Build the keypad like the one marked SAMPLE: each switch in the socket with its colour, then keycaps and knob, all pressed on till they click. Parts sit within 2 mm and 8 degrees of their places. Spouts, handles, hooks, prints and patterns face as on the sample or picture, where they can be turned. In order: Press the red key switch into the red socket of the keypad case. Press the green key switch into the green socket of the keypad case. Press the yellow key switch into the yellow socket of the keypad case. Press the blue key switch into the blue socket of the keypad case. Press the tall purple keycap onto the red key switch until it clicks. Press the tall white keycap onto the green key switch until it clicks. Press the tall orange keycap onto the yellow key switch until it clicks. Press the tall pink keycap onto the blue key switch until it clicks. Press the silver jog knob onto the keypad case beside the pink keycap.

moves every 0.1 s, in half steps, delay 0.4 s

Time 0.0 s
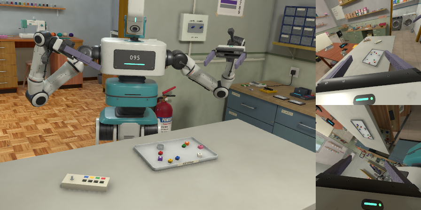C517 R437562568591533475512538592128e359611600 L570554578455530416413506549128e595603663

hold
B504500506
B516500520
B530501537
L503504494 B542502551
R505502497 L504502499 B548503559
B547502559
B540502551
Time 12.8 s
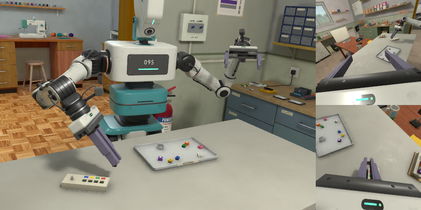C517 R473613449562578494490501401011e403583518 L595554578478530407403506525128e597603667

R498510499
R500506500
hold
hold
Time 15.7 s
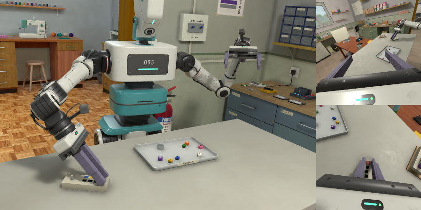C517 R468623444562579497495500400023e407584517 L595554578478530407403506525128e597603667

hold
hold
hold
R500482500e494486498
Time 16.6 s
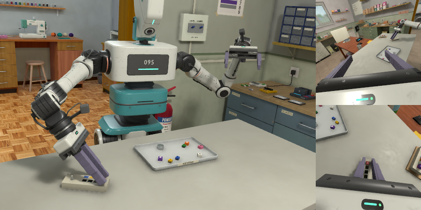C517 R468622443562579497495500400024e406582516 L595554578478530407403506525128e597603667

R563488572502512501500
R568494578501512498500
R571498581501512498500
R571498581503512499500
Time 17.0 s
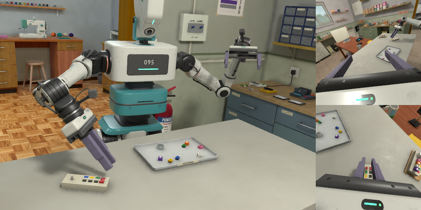C517 R474613450561579493489499401024e401583518 L595554578478530407403506525128e597603667

R571500581503512499500
R571502581500512500500
R571500581500512500500
R571498581503512499500
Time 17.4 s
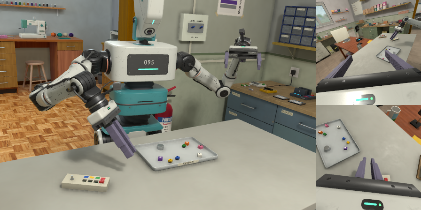C517 R490611468560579486478499402019e397589522 L595554578478530407403506525128e597603667

R569500580503512499500
R569502580500512500500e558506487
R569502580500514500500
R569502578502514501500
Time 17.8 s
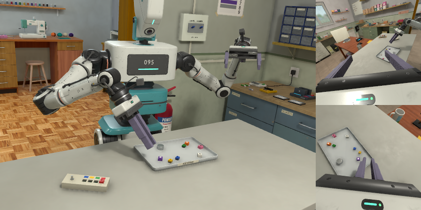C517 R505611486558579480468499405019e404592521 L595554578478530407403506525128e597603667

R563508572502512501500
R555512565500512500500
R544514554500512500500
R536516543501510498500
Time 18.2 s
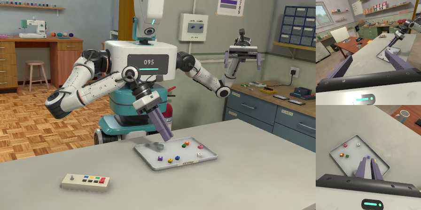C517 R521611504556579475459500409019e420594518 L595554578478530407403506525128e597603667

R524520528501506498500
R514520516500504500500
R506518506
R503514503
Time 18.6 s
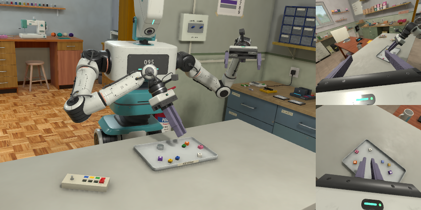C517 R532614517553579470450500413019e434596519 L595554578478530407403506525128e597603667

R500508500502500501500
hold
R500500500
hold
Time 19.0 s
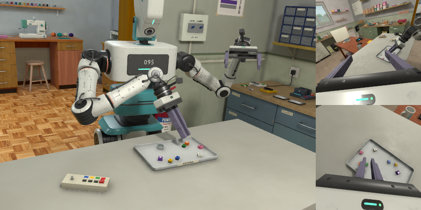C517 R535618520552579468448500415019e436598520 L595554578478530407403506525128e597603667

R500502500
R500516500
R500530500
R500530500
R500522500
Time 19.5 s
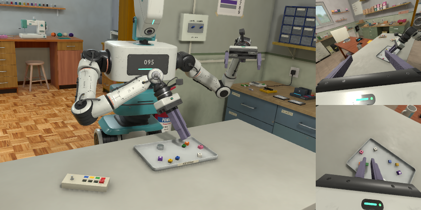C517 R535618520552580469448500415019e436598520 L595554578478530407403506525128e597603667

R500516500
R500510500
R500504500
hold
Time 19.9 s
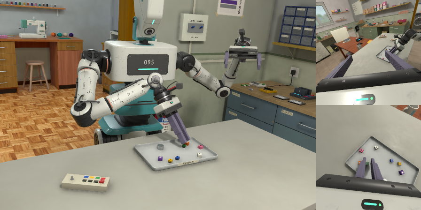C517 R535623520552580469448500415019e434601522 L595554578478530407403506525128e597603667

R500500500500500500481
hold
hold
hold
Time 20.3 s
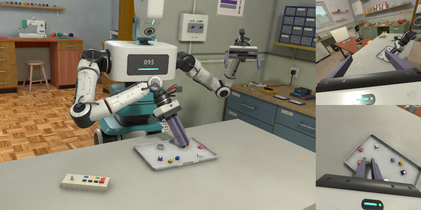C517 R535626520552580469448500415019e434602522 L595554578478530407403506525128e597603667

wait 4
R500478500
R497456497500498500500
R486448484500494500500
R472452471500492500500
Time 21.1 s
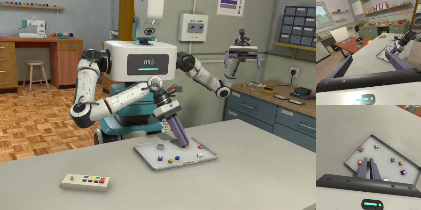C517 R535626520552580469448500415011e434602522 L595554578478530407403506525128e597603667

R456462452500490500500
R444474437500488500500
R433486427500486500500
R428494423500486500500
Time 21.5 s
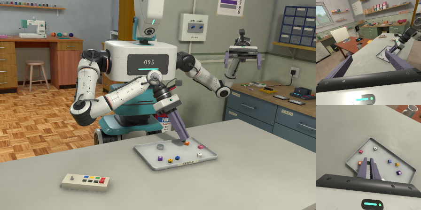C517 R533617518553579470450500413011e432597519 L595554578478530407403506525128e597603667

R427498420500488500500
R427500420500488500500
R425500420498488499500
R425500420497488501500
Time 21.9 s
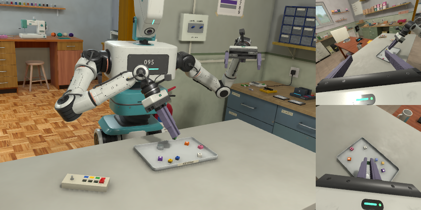C517 R522612506555580475458500409011e419594518 L595554578478530407403506525128e597603667

R427500420499488502500
R427500420500488500500
R427500420498488499500
R425500420497488501500
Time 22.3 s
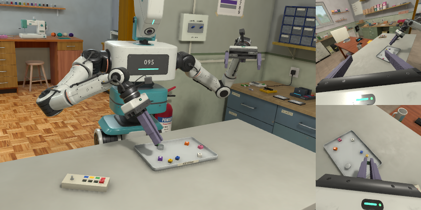C517 R503612486558579481468500405011e399591522 L595554578478530407403506525128e597603667

R427500420499488502500
R428504423499488502500
R432508429497488501500
R438510435497486501500
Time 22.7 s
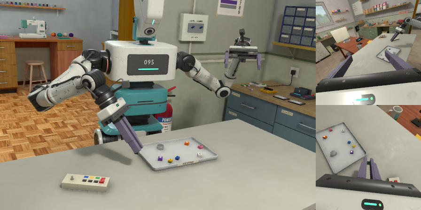C517 R487612469560579486477500403011e394588523 L595554578478530407403506525128e597603667

R451512446499488502500
R463514457499490502500
R474516472499494502500
R485514484499496502500
